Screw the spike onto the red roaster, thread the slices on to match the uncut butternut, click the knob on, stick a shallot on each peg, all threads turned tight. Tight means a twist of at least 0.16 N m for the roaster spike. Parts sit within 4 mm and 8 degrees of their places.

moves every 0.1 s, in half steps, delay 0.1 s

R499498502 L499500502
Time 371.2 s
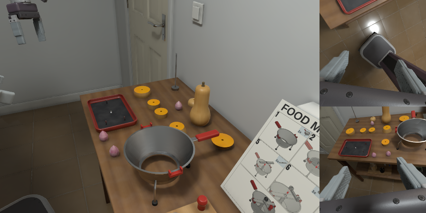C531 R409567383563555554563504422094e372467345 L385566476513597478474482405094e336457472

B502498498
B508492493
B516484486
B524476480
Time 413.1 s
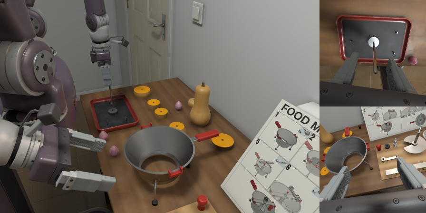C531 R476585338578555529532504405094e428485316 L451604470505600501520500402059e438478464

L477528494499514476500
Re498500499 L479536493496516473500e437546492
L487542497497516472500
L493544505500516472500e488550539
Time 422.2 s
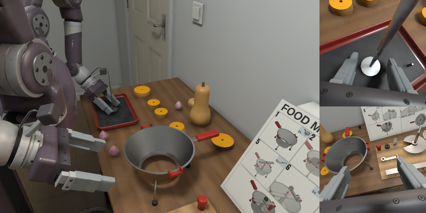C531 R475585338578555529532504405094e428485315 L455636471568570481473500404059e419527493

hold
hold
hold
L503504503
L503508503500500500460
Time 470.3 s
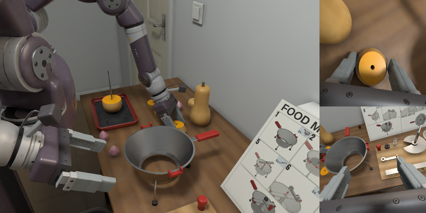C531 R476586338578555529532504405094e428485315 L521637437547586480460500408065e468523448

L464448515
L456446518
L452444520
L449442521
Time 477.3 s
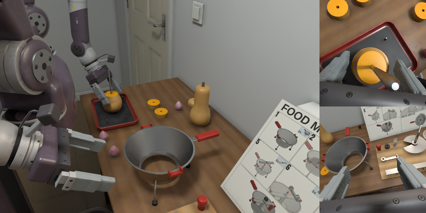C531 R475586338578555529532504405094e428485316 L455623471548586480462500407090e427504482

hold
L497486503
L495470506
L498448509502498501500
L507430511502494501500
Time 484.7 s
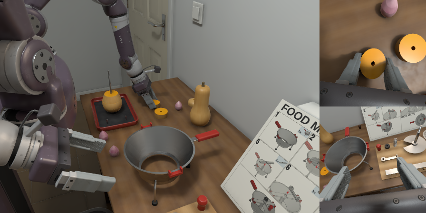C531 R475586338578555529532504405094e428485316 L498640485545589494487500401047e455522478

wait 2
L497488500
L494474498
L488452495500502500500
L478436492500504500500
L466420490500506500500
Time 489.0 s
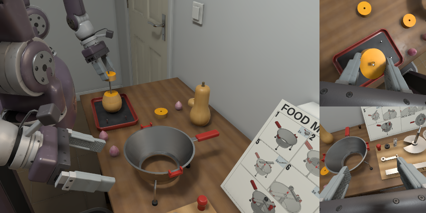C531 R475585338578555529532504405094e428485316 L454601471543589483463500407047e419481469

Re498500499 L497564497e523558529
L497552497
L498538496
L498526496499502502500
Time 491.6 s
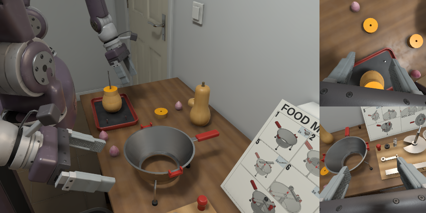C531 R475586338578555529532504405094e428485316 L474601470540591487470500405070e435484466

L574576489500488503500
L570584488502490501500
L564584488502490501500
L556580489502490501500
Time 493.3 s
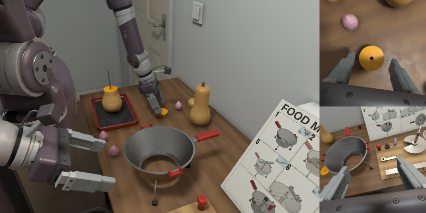C531 R475586338578555529532504405094e428485316 L504633465537593495485500401070e459515462

L504532501
L499520502
hold
L499502502
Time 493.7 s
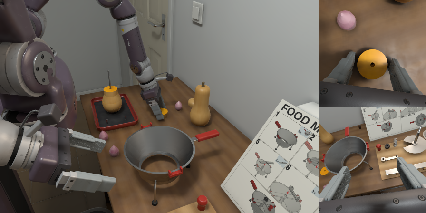C531 R476586338578555529532504405094e428485316 L506640465537593494485500401070e461521462

hold
L500498500500500500497
hold
hold
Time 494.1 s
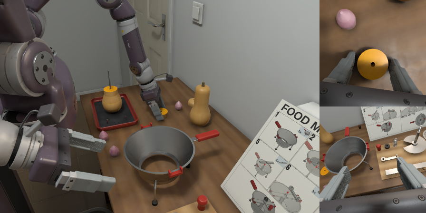C531 R476586338578555529532504405094e428485316 L506640466537593495485500401069e461522462

L499500502500500500497
hold
L499498502500498500497
hold
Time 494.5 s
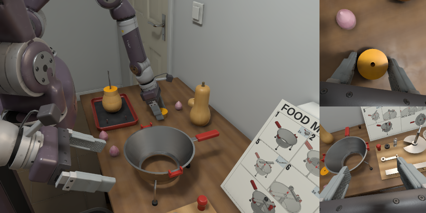C531 R475586338578555529532504405094e428485316 L506640466537593495485500401064e461522462

L500498500498500499497
hold
L497500500500500500497
hold
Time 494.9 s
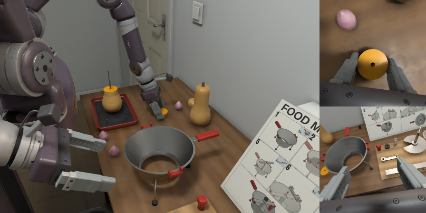C531 R475586338578555529532504405094e428485316 L506640466537593494485500401058e461522462

L499498502500500500497
hold
hold
L500500500500500500497
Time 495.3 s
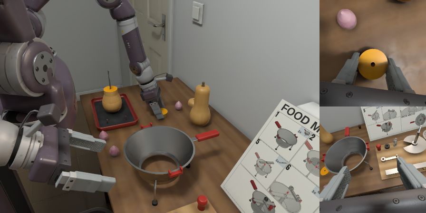C531 R475586338578555529532504405094e428485316 L506640466537593494486500401053e461522462

hold
hold
L498500499500500500497
hold
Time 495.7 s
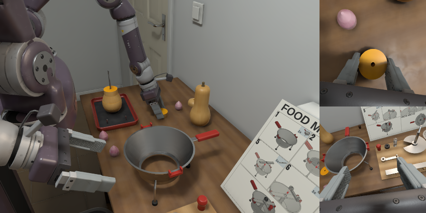C531 R475586338578555529532504405094e428485316 L506640466537593494486500401051e461522462

hold
L499500502500500500496
L499500502500500500509
L499500502500500500497
hold
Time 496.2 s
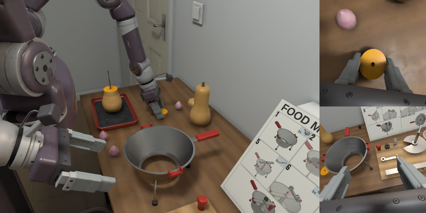C531 R475586338578555529532504405094e428485316 L505640465537593495486500401049e461522462

hold
L500498500500500500496
L500498500500500500509
L499498502500500500497
L499498502500500500509
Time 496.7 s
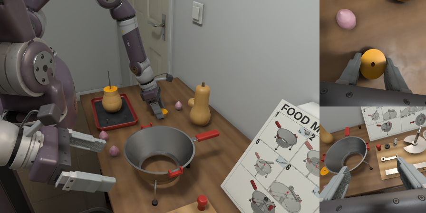C531 R476586338578555529532504405094e428485316 L506640465537593494486500401047e461522462

L499498502500500500509
hold
hold
L500500500
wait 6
L497498500
hold
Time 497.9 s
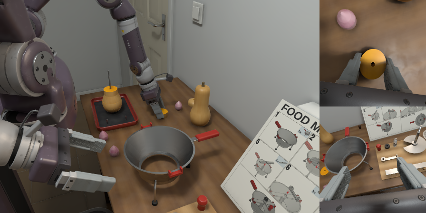C531 R475586338578555529532504405094e428485316 L506640466537593495486500401047e461522462

hold
hold
L497488500
L493472502
L486452504500502500500
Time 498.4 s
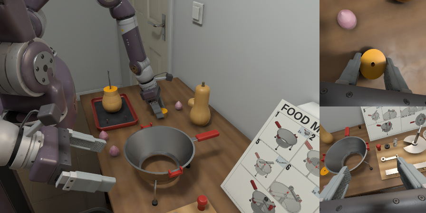C531 R476586338578555529532504405094e428485316 L505638466537593495486500401047e461521462

L476436507500504500500
L462420508500506500500
L448408509500508500500
L440402510500508500500
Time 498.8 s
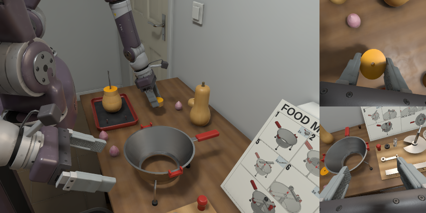C531 R476586338578555529532504405094e428485316 L500624467537593494482501402047e456509463

L436404509499510502500
L431406508499510502500
L428408508499510502500
L424412510499510502500
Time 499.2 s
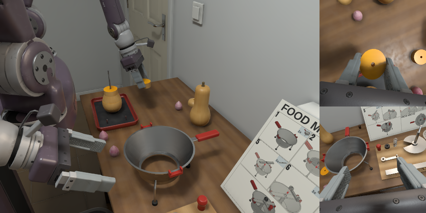C531 R475586338578555529532504405094e428485316 L486604469537592491476501403047e444489464

L421416510499510502500
L416426511499510502500
L411438510499508502500
L409458510500508503500
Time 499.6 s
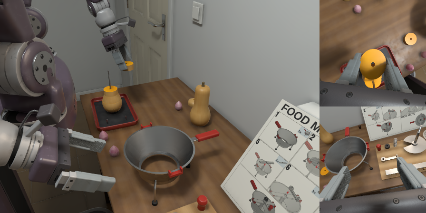C531 R475586338578555529532504405094e428485316 L469587471537592488469500405047e428472463

L407478509500508503500
L412498506500508503500
L422510503500508503500
L442516501
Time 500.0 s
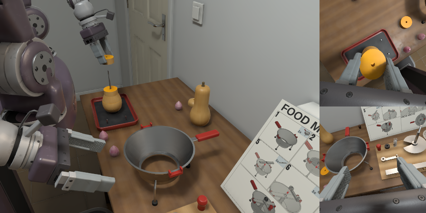C531 R475585338578555529532504405094e428485316 L451583472536592487464501407047e414466460

L462514502
L483508502499502502500
L494502501
hold
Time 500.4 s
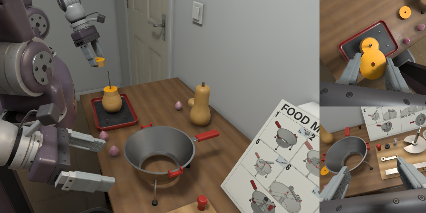C531 R475585338578555529532504405094e428485316 L444585473535593486462500407047e412467462

hold
L511500499
L525502498e509504495
L538502495
L542504493
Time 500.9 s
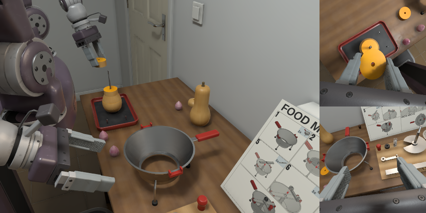C531 R475585338578555529532504405094e428485316 L446586472534593486462500407047e413467462

L534506494
L518510497
L507514501
L502518501
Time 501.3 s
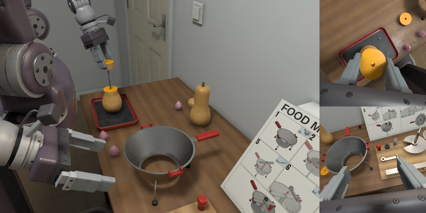C531 R475585338578555529532504405094e428485317 L453587471534593485462500408047e417469462

L500518500
L500520500
L500528500
L497536500
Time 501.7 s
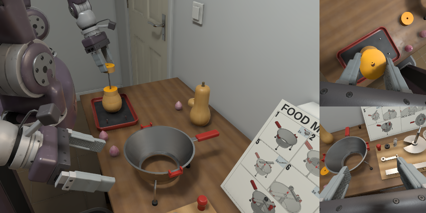C531 R475585338578555529532504405094e428485317 L453591471535593485462500407047e419472464

L497548500
L498558499
L498560499
L497554497
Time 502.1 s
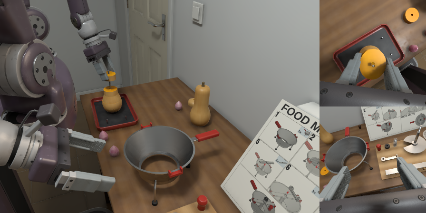C531 R475585338578555529532504405094e428485317 L454601471535592485462500407047e422481468

L497540497
L497526497
L496514499
hold
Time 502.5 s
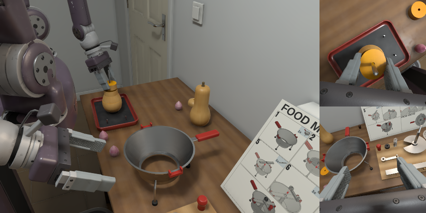C531 R475585338578555529532504405094e428485317 L454610471535592486462500407047e424489470

L497500497
hold
L497500497499500502524
hold
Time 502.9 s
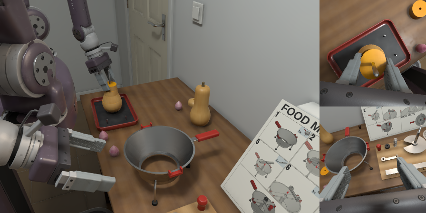C531 R475585338578555529532504405094e428485317 L454611471535592486462500407047e424490470

L500498500
hold
hold
hold
hold
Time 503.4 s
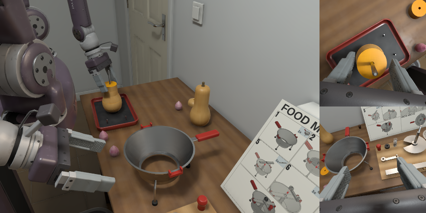C531 R475585338578555529532504405094e428485317 L453611471535593485462500407071e424490470

L497486503
L497470503
L506460499502502501500
L521458494
L541464479502506501500
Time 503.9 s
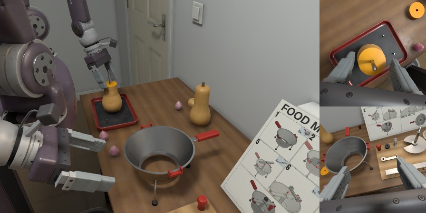C531 R475585338578555529532504405094e428485317 L453606471534593486462500408071e423485469

L556476461499508502500
L561494439500508503500
L558510421502508501500
L548526410502510501500
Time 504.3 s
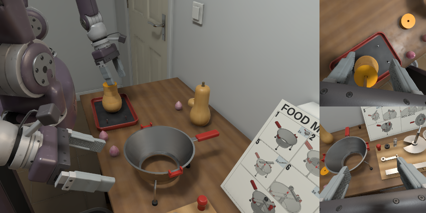C531 R475585338578555529532504405094e428485317 L463601464532594485458500409071e429480462

L539540408499510502500
L533552413499510502500
L531562419500510500500
L531570425500510500500
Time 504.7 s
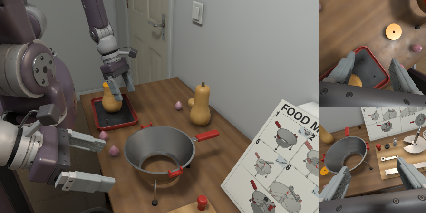C531 R475585337578555529532504405094e428485317 L472608445529594484452500412071e436488451

L530574432500510503500
L531570437500510503500
L529562443500508500500
L521546455500506500500
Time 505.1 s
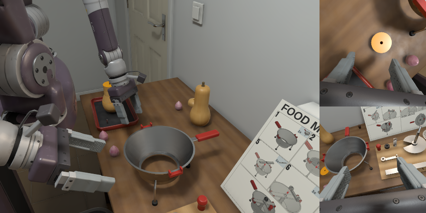C531 R475585338578555529532504405094e428485317 L478622432526595484446500416071e444502441

L511528470
L504514485498502499500
hold
L499500502
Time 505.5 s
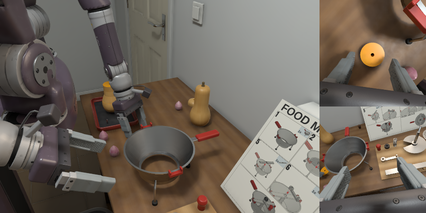C531 R475586337578555529532504405094e428485317 L482630423525595483443500418071e447510437

hold
hold
hold
L507508498
L511518496
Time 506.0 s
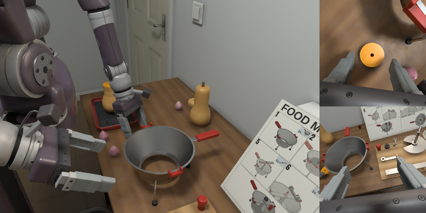C531 R475586337578555529532504405094e428485317 L482630423525595483443500418071e447510437

L512530495
L509538495
L507536498
L502528501
